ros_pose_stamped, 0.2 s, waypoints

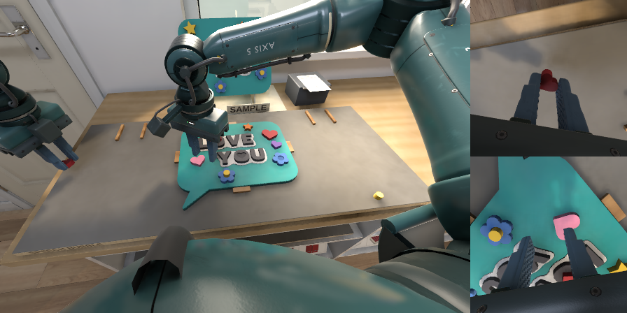R 417 -38 66, 0 0 -100, 66 75 0, 36. L 485 272 65, 0 0 -100, 84 -54 0, 20. Base. Head -16 48. Camera 105 -22 390, 64 -19 -74, -28 -96 0
right_pose: {position: {x: 0.4167, y: -0.0376, z: 0.0659}, orientation: {x: 0.352, y: 0.936, z: 0.001, w: 0.002}}
right_gripper: {position: 0.0356}
left_pose: {position: {x: 0.4847, y: 0.2721, z: 0.0653}, orientation: {x: 0.877, y: 0.481, z: 0.001, w: 0.001}}
left_gripper: {position: 0.0195}
base: {forward: 0.0000, left: 0.0000, turn_left: 0.000}
head: {pan: -0.286, tilt: 0.837}

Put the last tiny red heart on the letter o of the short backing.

right_pose: {position: {x: 0.3857, y: -0.0927, z: 0.0684}, orientation: {x: 0.354, y: 0.935, z: -0.001, w: -0.001}}
right_gripper: {position: 0.0233}
left_pose: {position: {x: 0.4753, y: 0.2170, z: 0.0708}, orientation: {x: 0.887, y: 0.462, z: 0.001, w: 0.002}}
left_gripper: {position: 0.0135}
base: {forward: -0.0001, left: 0.0000, turn_left: 0.000}
